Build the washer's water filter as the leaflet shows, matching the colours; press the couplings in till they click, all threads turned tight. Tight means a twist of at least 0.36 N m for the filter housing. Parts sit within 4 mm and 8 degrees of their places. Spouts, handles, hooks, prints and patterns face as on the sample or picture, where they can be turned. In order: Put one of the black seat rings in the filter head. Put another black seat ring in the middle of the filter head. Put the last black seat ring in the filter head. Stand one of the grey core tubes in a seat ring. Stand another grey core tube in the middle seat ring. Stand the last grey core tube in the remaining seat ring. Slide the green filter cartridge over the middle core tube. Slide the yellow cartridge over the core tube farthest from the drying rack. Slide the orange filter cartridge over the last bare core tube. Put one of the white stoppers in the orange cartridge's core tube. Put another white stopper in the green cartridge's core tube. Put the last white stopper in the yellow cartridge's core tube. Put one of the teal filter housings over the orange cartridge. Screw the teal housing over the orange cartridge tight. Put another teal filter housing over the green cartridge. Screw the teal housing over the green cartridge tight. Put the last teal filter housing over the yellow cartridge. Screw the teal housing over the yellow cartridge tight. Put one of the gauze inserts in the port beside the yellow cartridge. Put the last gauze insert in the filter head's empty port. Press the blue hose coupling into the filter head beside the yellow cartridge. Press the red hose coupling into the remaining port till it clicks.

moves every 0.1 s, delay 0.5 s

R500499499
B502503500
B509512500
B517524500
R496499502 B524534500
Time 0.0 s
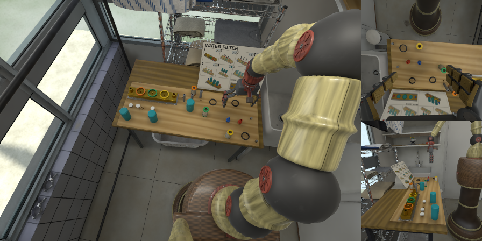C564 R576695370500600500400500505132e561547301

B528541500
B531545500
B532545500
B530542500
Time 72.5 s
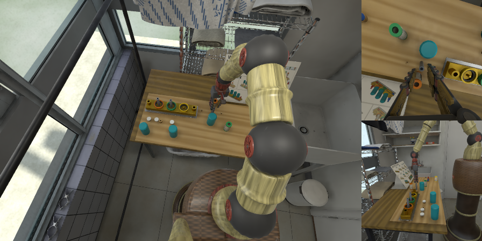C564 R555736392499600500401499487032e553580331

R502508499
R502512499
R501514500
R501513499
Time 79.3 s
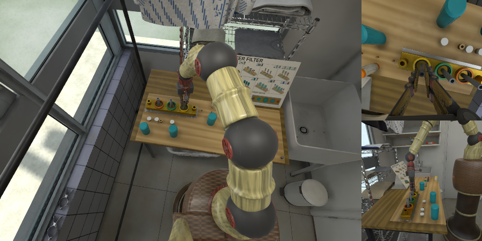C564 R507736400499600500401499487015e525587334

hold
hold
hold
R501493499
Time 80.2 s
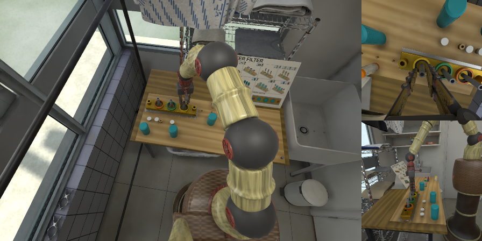C564 R507737399500600500401499487027e525587333

R541487480
R546491477
R548495475
R548496475
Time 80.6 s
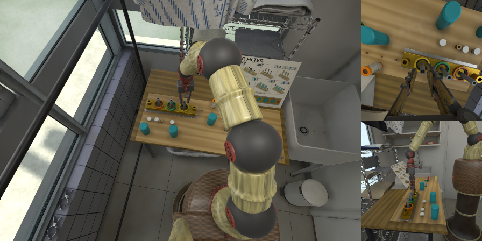C564 R508729398500600500401500487033e527581330

R548498475
R548499476
R548500475
R548501475
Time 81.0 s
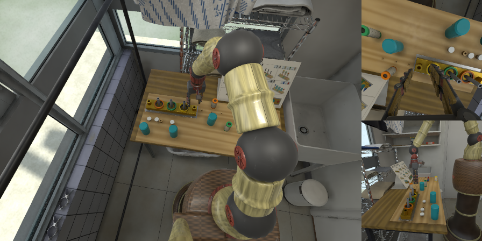C564 R524723391499600500401499487051e536572325

R548504475
R547507476
R542512479
R536517482
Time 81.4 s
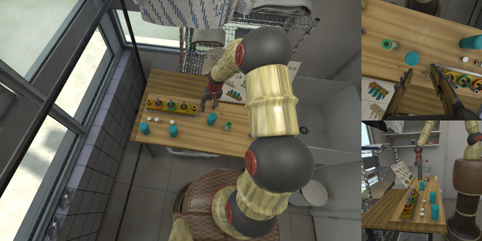C564 R545723381499600500401499487051e547567321

R525520486
R514520492
R505516496
R501510498
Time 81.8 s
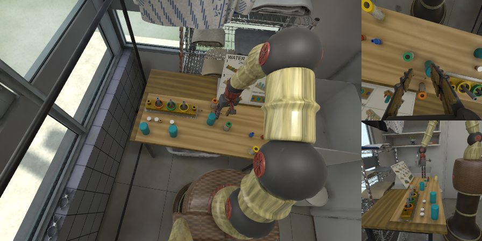C564 R565725370499600500401499487051e559566318

R500503499
hold
hold
R500503500
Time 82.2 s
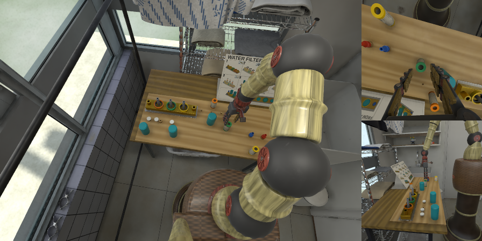C564 R576734365499600500401499487051e566571320

R501509500
R501515500
R501517499
R500515499
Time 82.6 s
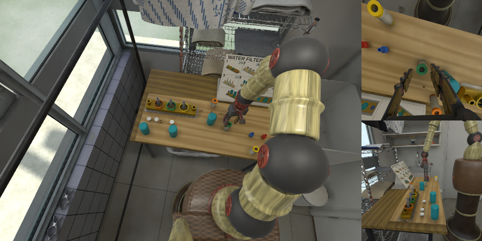C564 R577737364500600500401500487051e567573321

R500510498501500500460
R500504498501500500460
R500501498500500500460
hold
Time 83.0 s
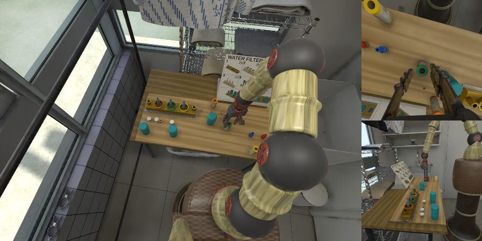C564 R577741365500600500401500487051e567576323

hold
R500498500500500500460
R500498499500500500460
R500499499501500500464
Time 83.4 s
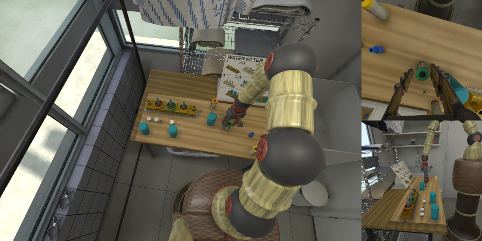C564 R577746364500600500401500487051e568580325

hold
R500499499500500500500
hold
hold
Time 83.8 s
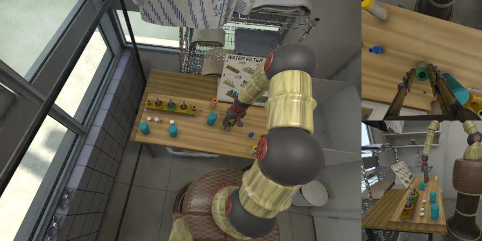C564 R577746365500600500401500487036e568581326

hold
R500493499
R500487499
R499476500
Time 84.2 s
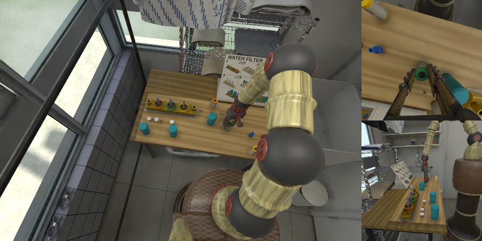C564 R577746365500600500401500487035e568581326

R498467500
R493459503
R487458505
R480461509
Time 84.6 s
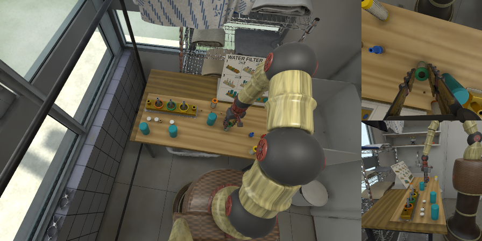C564 R577746365500600500401500487035e568580325

R473467512
R467472516
R461476517
R457481519
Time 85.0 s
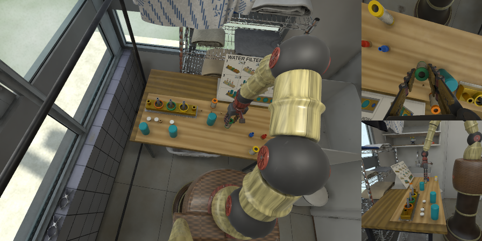C564 R575733365500600501401500487035e565570319

R455486520
R454490520
R454492521
R454493521
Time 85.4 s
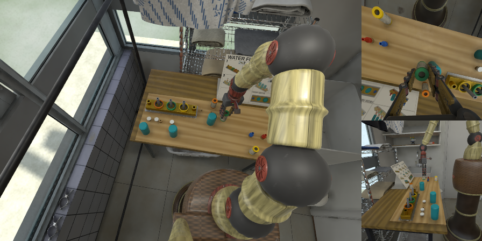C564 R564718371500600500401500487035e557561314

R455493521
R455494520
R454494521
R454493521
